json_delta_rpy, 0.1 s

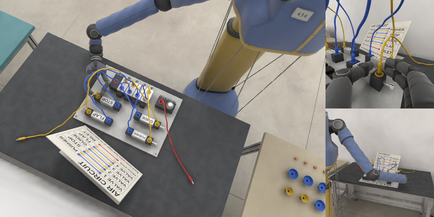R 338 -885 79, 98 18 -10, 18 -98 3, 29, tips 0 -26 177, 15 25 178, -15 25 178. Base. Camera 804 -603 1251, -33 7 -94, -8 99 10

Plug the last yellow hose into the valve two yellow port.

{"arm": {"position": {"x": 1.3, "y": -0.4, "z": 1.0}, "grip": 0.12, "thumb": {"thumb_x": 0.0, "thumb_y": 6.0, "thumb_z": -2.0}, "index": {"index_x": 0.0, "index_y": -4.0, "index_z": -1.0}, "middle": {"middle_x": 0.0, "middle_y": -4.0, "middle_z": -1.0}}}
